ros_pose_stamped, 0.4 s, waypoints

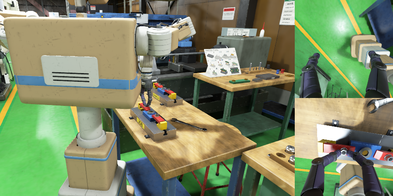R 286 -208 96, 0 0 -100, -80 -60 0, 11, tips 0 -15 145, 0 13 146. L 325 400 220, 0 0 -100, 0 -100 0, 126, tips 0 75 146, 0 -74 147. Base. Camera -751 -318 520, 93 9 -35, 10 -99 1
right_pose: {position: {x: 0.2863, y: -0.2081, z: 0.0962}, orientation: {x: 0.895, y: -0.447, z: -0.001, w: 0.001}}
right_gripper: {position: 0.0114}
right_thumb: {thumb_x: 0.0000, thumb_y: -0.0145, thumb_z: 0.1452}
right_index: {index_x: 0.0000, index_y: 0.0135, index_z: 0.1457}
left_pose: {position: {x: 0.3248, y: 0.3995, z: 0.2203}, orientation: {x: 1.000, y: 0.000, z: -0.001, w: 0.000}}
left_gripper: {position: 0.1261}
left_thumb: {thumb_x: 0.0000, thumb_y: 0.0746, thumb_z: 0.1460}
left_index: {index_x: 0.0000, index_y: -0.0740, index_z: 0.1466}
base: {forward: 0.0000, left: 0.0000, turn_left: 0.000}

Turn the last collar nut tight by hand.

right_pose: {position: {x: 0.2860, y: -0.2078, z: 0.0968}, orientation: {x: 0.580, y: -0.814, z: -0.001, w: 0.001}}
right_gripper: {position: 0.0000}
right_thumb: {thumb_x: 0.0000, thumb_y: 0.0013, thumb_z: 0.1383}
right_index: {index_x: 0.0000, index_y: -0.0101, index_z: 0.1347}
left_pose: {position: {x: 0.3246, y: 0.3990, z: 0.2206}, orientation: {x: 1.000, y: 0.000, z: 0.000, w: 0.000}}
